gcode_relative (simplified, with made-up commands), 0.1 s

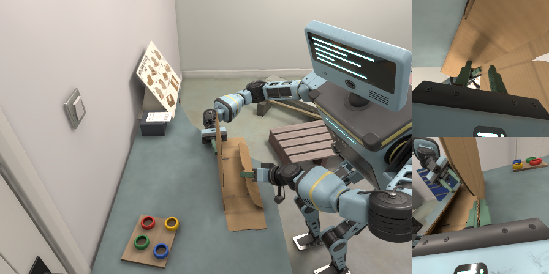R 590 -206 48, 19 97 -12, 98 -19 -2, 3. L 530 -34 55, 44 -73 -52, 86 16 49, 37. Base. Camera 906 652 864, -23 -74 -63, -95 31 -2

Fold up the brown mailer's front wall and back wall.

T1 G91 G1 X0.0 Y0.0 Z0.0 A0.0 B0.0 C0.0 S3.6
